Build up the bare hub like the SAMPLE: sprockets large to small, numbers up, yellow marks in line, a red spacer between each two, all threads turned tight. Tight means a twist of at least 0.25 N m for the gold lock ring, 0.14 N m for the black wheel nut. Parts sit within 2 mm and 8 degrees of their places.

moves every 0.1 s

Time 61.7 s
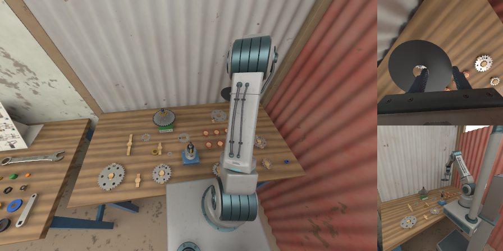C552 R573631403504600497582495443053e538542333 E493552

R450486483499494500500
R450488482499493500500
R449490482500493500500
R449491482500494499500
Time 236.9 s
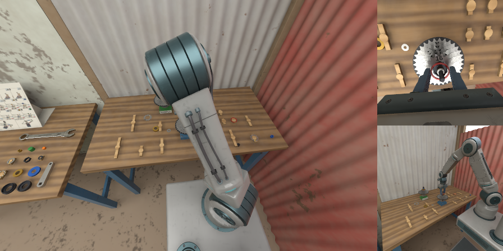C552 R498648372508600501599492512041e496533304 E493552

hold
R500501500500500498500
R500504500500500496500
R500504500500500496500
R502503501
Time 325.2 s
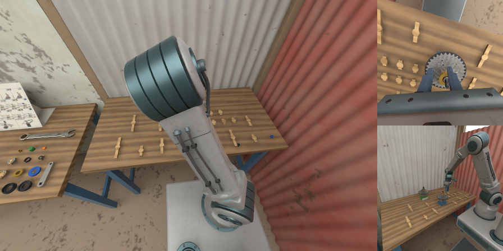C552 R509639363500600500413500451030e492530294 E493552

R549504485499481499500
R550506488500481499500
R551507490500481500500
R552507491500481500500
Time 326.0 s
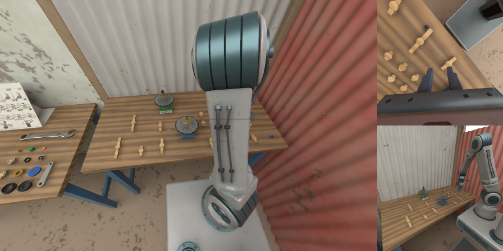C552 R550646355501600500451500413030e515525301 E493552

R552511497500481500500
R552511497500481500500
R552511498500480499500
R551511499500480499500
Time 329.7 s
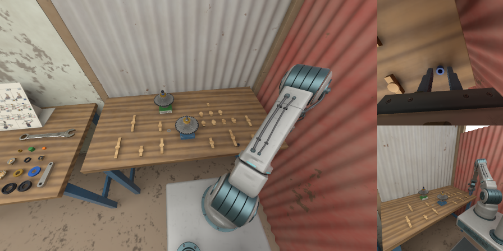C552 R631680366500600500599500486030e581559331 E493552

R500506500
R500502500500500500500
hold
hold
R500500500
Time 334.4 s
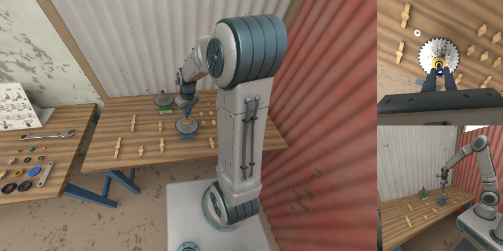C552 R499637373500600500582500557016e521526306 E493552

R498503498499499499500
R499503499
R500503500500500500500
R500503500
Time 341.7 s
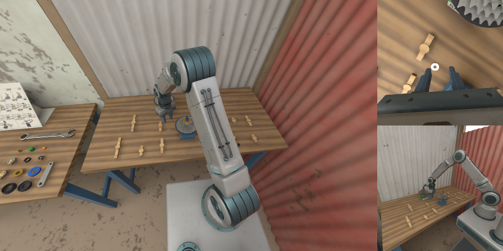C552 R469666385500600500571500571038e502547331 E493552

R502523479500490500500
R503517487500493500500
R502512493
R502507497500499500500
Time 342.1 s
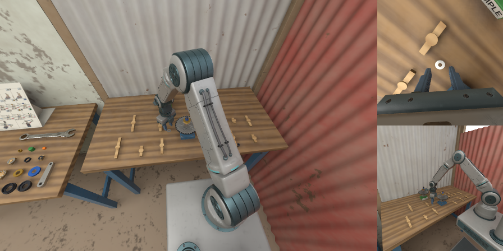C552 R469674379500600500563500578038e501549332 E493552

hold
hold
hold
hold
R500502500
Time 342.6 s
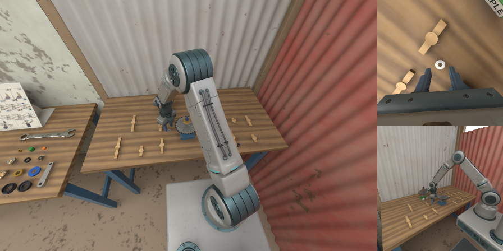C552 R469675379500600500563500578038e501549332 E493552

R499505501
R499507501500499500500
R499506501
R500505501
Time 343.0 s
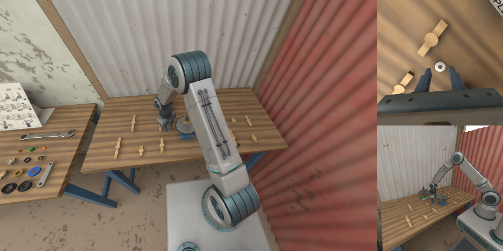C552 R469677379500600500562500578038e501551333 E493552

R500505501
R500506500
R500506500
R500506500
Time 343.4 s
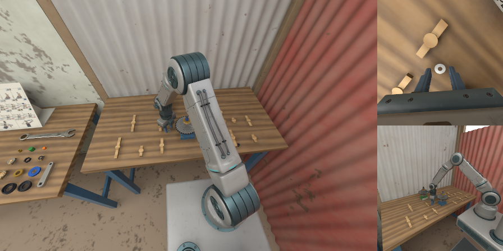C552 R469680380500600500562500578038e500552335 E493552

R500506500500499500500
R500506500
R500505500
R500504500
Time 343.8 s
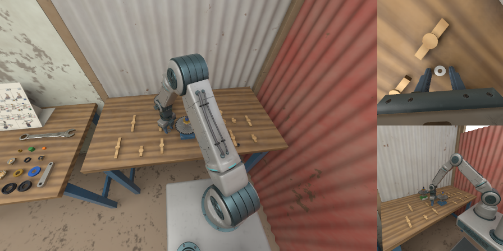C552 R469682380500600500561500579038e499554336 E493552

R500503500
R500503500
R500502500
R500500500
hold
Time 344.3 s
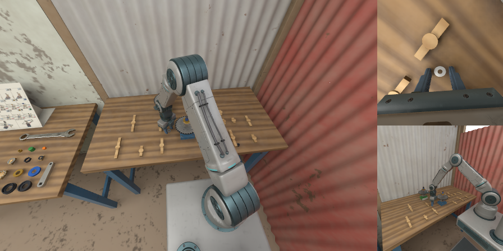C552 R469682380500600500561500579038e499554336 E493552

hold
hold
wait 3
R500501499500500500462
hold
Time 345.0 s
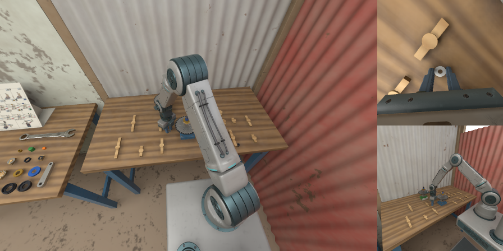C552 R469682380500600500561500579025e499554336 E493552

R500501499
hold
R501499500
R501488500
R502473500
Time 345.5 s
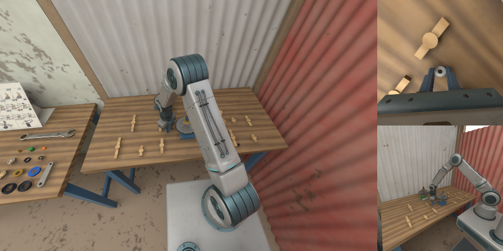C552 R469681379500600500561500579025e500553335 E493552

R506458498
R510450497
R516448497500499500500
R520451496500496499500
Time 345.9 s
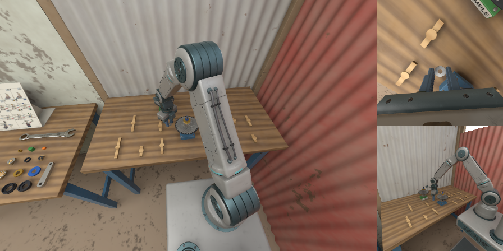C552 R473662378500600500561500579025e507541326 E493552

R523457495500490499500
R523462494499484500500
R524466495499481500500
R526468495500480500500
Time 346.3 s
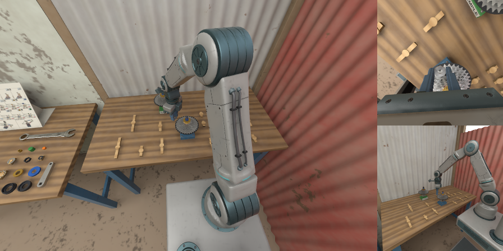C552 R482645376500600500544500590025e517532317 E493552

R528471494500480500500
R529474493500481500500
R529483493500482499500
R527493494500483499500
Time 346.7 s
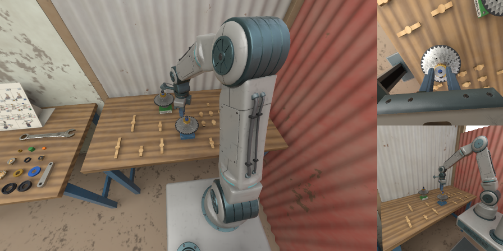C552 R494635373500600500518500598025e525527308 E493552

R517505496500489500500
R507512499500495500500
R501510500
hold
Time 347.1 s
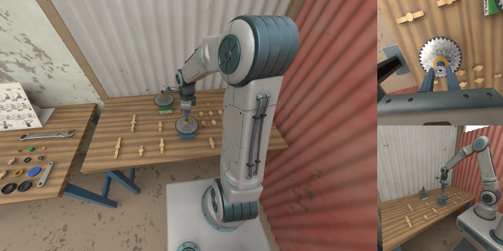C552 R498638372500600500507500600025e527526308 E493552

hold
hold
hold
R499501500500500501500
R500503501
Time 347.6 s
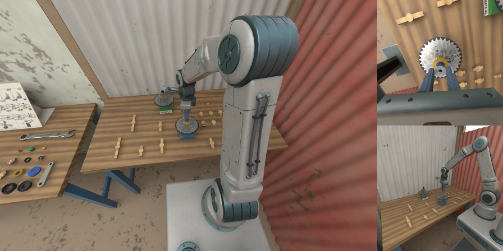C552 R498638372499600500507500600025e527527308 E493552

R500504501500500501500
R500503500
R500502500
R500503500
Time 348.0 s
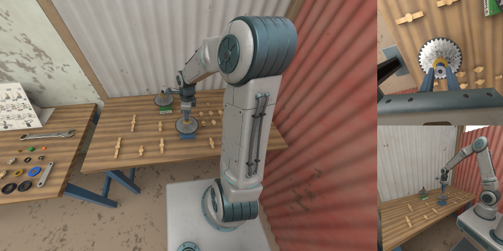C552 R498640372499600500507500600025e527527309 E493552

R500504500
R500505500
R500506500
R500506500
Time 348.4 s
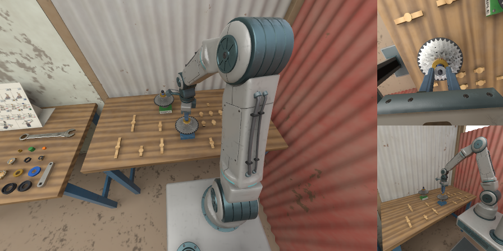C552 R498642372499600500507500600025e526527310 E493552

R500506500
R500505499
R500504500
R500502500
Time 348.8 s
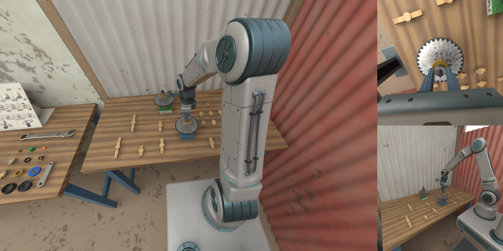C552 R498644372499600500507500600025e526528312 E493552

R500502500
hold
hold
R500500500
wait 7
R500500500500500500513
hold
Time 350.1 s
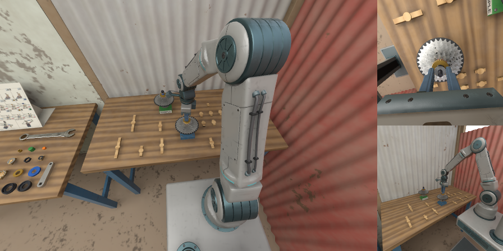C552 R498643372499600500507500600033e526528311 E493552

hold
hold
R501499500
R505493499
R511486497500499500493
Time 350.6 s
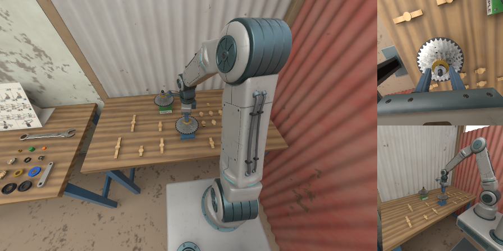C552 R499643372499600500507500600038e527528310 E493552

R526489493500498500500
R541498489500497500500
R551507487500497500500
R553511487500497500500
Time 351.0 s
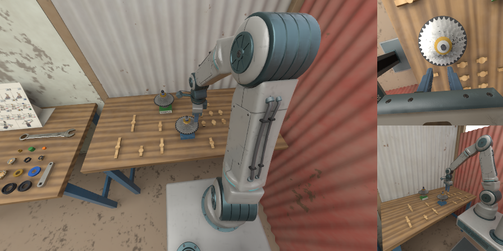C552 R513641368499600500504500600031e532525305 E493552

R552515486500497499500
R552516486500497499500
R551517486500497499500
R551518487500497500500
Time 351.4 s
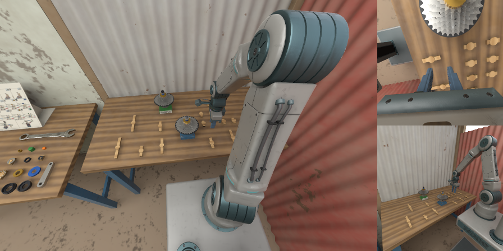C552 R535647362499600500499500600031e538524303 E493552

R550521487500496500500
R550522487500496499500
R549523487500497499500
R548524487500497499500
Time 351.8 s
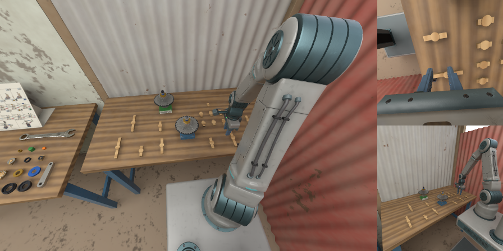C552 R555656357499600500494500600031e547527306 E493552

R545526488500497499500
R541527489500497499500
R533527491
R525526493500498500500
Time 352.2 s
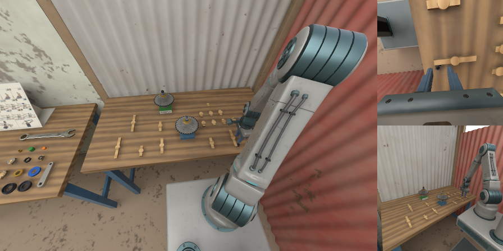C552 R572667352500600500491500600031e558532312 E493552

R514523496
R505519499
R501511500
R500504500
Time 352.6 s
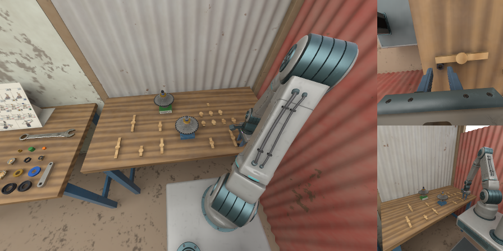C552 R576675351499600500489500599031e564537317 E493552

hold
hold
R500508501500499499500
R500515501
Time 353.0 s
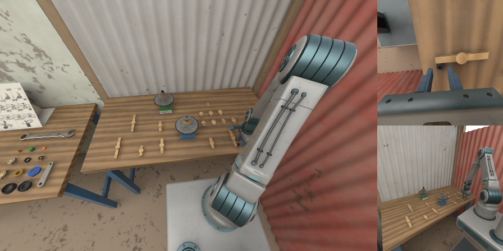C552 R576676351500600500489500599031e564537318 E493552

R500517500
R501513500
R500507499
hold
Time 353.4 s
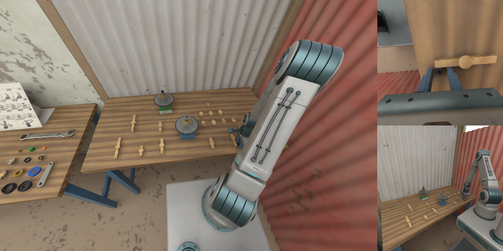C552 R576682351500600500488500599031e565541322 E493552

hold
hold
R500500500500500500469
hold
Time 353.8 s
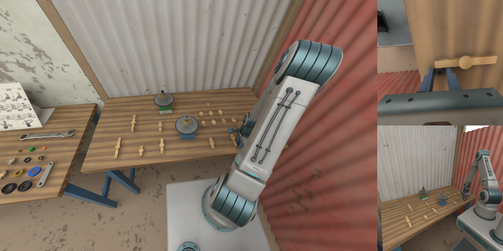C552 R576682351500600500488500599016e565541322 E493552

hold
hold
R500498500
R499487500501498500500
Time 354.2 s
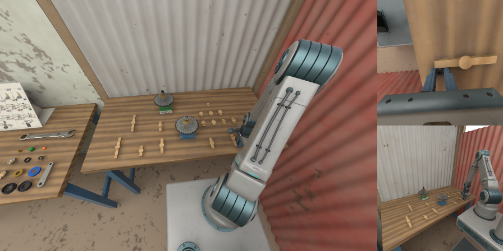C552 R576682351500600500488500599016e565541322 E493552

R497475501501495500500
R486466504500490500500
R474463507500485500500
R464464510500482500500
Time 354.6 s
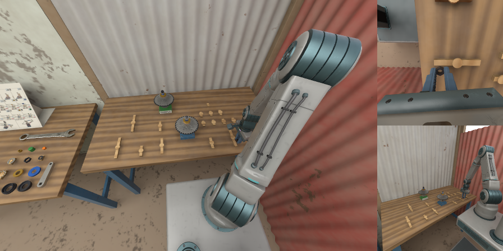C552 R570669353500600501475500597016e559533313 E493552

R460467510500481500500
R459470511500481501500
R458472512500481501500
R457473512500481500500
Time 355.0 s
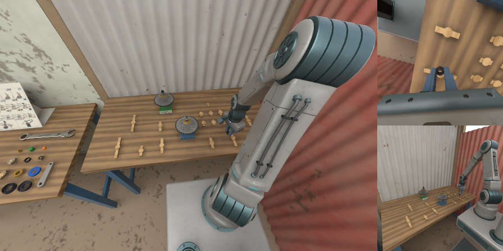C552 R554656357500600501450499586016e550527305 E493552

R455475512500481500500
R455476512500482500500
R455476513500482500500
R455477513500481500500
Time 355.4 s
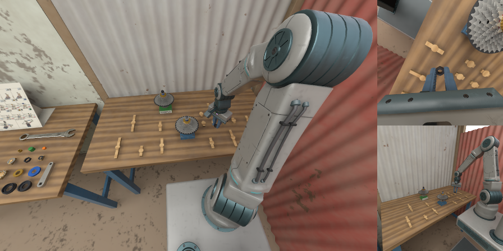C552 R535646362501600501429500570016e543524302 E493552

R454478513500481501500
R454479512500482501500e487500502
R454481512500482500500
R454483512500482500500
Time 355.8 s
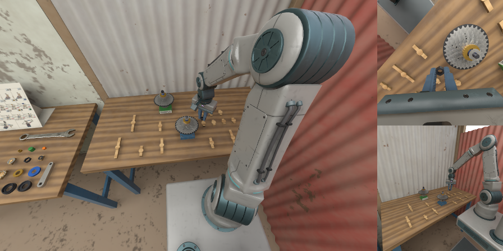C552 R516637368500600501412500548016e538524302 E493552

R456486512500482500500
R462492511500484500500
R469500509500487501500
R482508505500492501500
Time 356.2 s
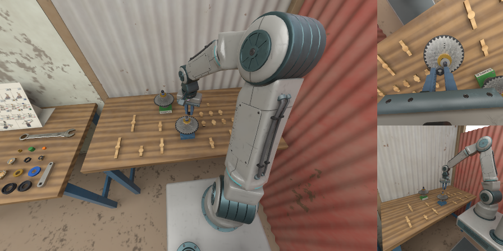C552 R501634372500600500404500527016e536526308 E493552

R493512502
R499509500
R501504500
hold
